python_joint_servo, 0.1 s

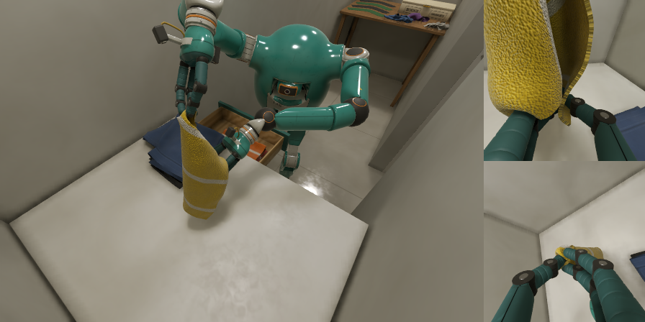R joints 144 53 -75 51 -98 82 -14, 743 -198 1220, 69 1 -73, -52 -70 -50, 0, tips 0 -7 146, 12 7 148, -12 2 146. L joints 113 26 -70 72 -145 39 -34, 711 -195 980, 73 -59 -36, -63 -78 0, 0, tips 0 6 146, 12 -5 147, -12 -5 147. Torso joints 367. Base. Camera 1078 -16 1490, -64 -13 -76, -23 97 2
right.servo_j([2.506, 0.925, -1.311, 0.898, -1.718, 1.429, -0.246])
right.gripper.move(0.000)
right.move_thumb(0.000, -0.007, 0.146)
right.move_index(0.012, 0.007, 0.148)
right.move_middle(-0.012, 0.002, 0.146)
left.servo_j([1.981, 0.445, -1.221, 1.255, -2.532, 0.685, -0.595])
left.gripper.move(0.000)
left.move_thumb(0.000, 0.006, 0.146)
left.move_index(0.012, -0.005, 0.147)
left.move_middle(-0.012, -0.005, 0.147)
torso.move(0.367)
base.move(0.000, 0.000, 0.000)

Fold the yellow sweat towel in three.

right.servo_j([2.499, 0.934, -1.304, 0.910, -1.720, 1.423, -0.150])
right.move_thumb(0.000, 0.008, 0.139)
right.move_index(0.012, -0.007, 0.142)
right.move_middle(-0.012, -0.007, 0.142)
left.servo_j([1.996, 0.467, -1.219, 1.300, -2.489, 0.730, -0.598])
left.move_thumb(0.000, -0.023, 0.127)
left.move_index(0.012, 0.017, 0.135)
left.move_middle(-0.012, 0.018, 0.134)
